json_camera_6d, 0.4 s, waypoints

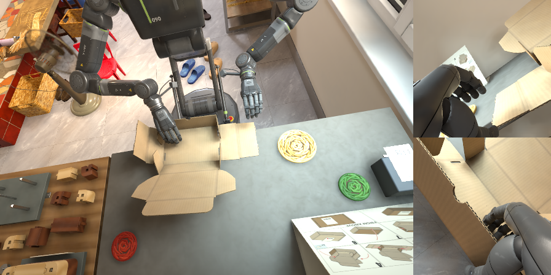R -134 -18 945, 23 56 80, 41 69 -60, 63, tips 15 9 124, 21 85 125, 3 88 125, -12 80 122, -27 82 109. L 170 -97 883, 14 94 29, 10 -31 95, 53, tips 15 -12 124, 21 -80 125, 4 -81 125, -13 -81 122, -27 -83 110. Base. Camera 802, -17 -46 -87
{"right": {"position": [-0.134, -0.018, 0.945], "rotation": [0.882, -0.466, 0.075, 0.413, 0.686, -0.599], "gripper": 0.063, "thumb": [0.015, 0.009, 0.124], "index": [0.021, 0.085, 0.125], "middle": [0.003, 0.088, 0.125], "ring": [-0.012, 0.080, 0.122], "little": [-0.027, 0.082, 0.109]}, "left": {"position": [0.170, -0.097, 0.883], "rotation": [-0.984, 0.106, 0.140, 0.101, -0.310, 0.945], "gripper": 0.053, "thumb": [0.015, -0.012, 0.124], "index": [0.021, -0.080, 0.125], "middle": [0.004, -0.081, 0.125], "ring": [-0.013, -0.081, 0.122], "little": [-0.027, -0.083, 0.110]}, "base": [0.000, 0.000, 0.000]}

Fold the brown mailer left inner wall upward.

{"right": {"position": [-0.134, -0.018, 0.951], "rotation": [0.881, -0.468, 0.072, 0.419, 0.700, -0.578], "gripper": 0.060, "thumb": [0.015, 0.009, 0.124], "index": [0.021, 0.084, 0.125], "middle": [0.004, 0.083, 0.125], "ring": [-0.012, 0.080, 0.122], "little": [-0.027, 0.082, 0.109]}, "left": {"position": [0.171, -0.086, 0.895], "rotation": [-0.985, 0.106, 0.138, 0.111, -0.232, 0.966], "gripper": 0.053, "thumb": [0.016, -0.013, 0.124], "index": [0.021, -0.081, 0.125], "middle": [0.004, -0.080, 0.126], "ring": [-0.013, -0.081, 0.122], "little": [-0.027, -0.083, 0.110]}, "base": [0.000, 0.000, 0.000]}
